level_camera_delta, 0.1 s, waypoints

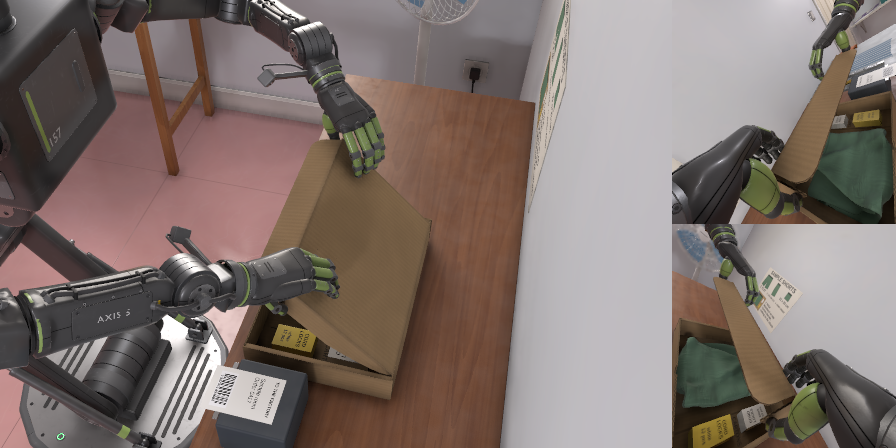R -50 844 639, 29 94 18, 81 -35 48, 57, tips 14 10 124, 21 82 125, 4 82 125, -13 83 122, -27 85 109. L 26 844 929, 18 94 -28, -47 34 81, 57, tips 15 -10 125, 21 -82 125, 4 -82 125, -12 -83 122, -28 -85 109. Base. Camera 1041, 0 73 68, 100 0 0

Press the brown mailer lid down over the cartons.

R492513502501500499497t503502500i500500500r500500500l499500500 L492513501497500498498t503498500i500500500m500500500r500500500l500500500 B501500500
